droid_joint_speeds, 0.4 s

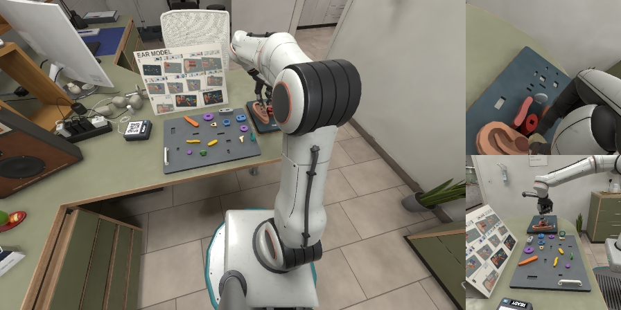R joints -12 21 86 -66 91 74, 663 -6 108, 0 -1 -100, 21 -98 1, 3, tips 21 48 177, 23 81 178, 9 64 89, -15 61 79, -31 59 72. Torso joints 297. Camera 13 157 602, 56 0 -83, 0 -100 0

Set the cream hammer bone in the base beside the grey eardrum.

[0.38, 0.23, -0.32, 0.07, -0.22, -0.26, 1.00, 0.000, 0.000, 0.000, 0.000, 0.000, 0.000, 0.000, 0.000, 0.000, 0.000, 0.000, 0.000, 0.000, 0.000, 0.000, 0.000]
